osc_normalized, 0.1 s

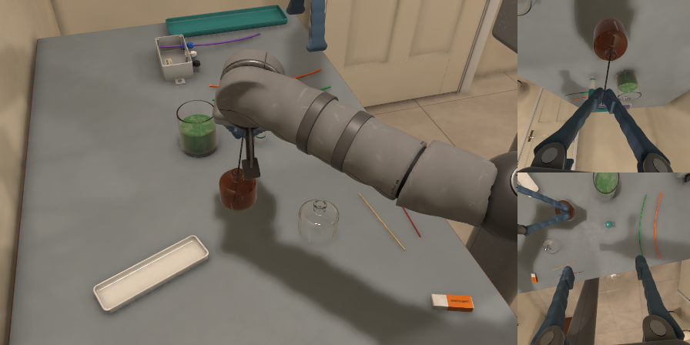R 419 -257 278, 0 0 -100, -13 -99 0, 124. L 562 -179 139, -14 -62 -77, 92 -37 13, 1. Camera 764 483 689, -24 -69 -69, -94 33 0

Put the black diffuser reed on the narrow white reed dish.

[0.000, 0.000, 0.000, 0.000, 0.000, 0.000, -1.00, -0.036, -0.046, 0.101, 0.000, 0.000, 0.000, 1.00]
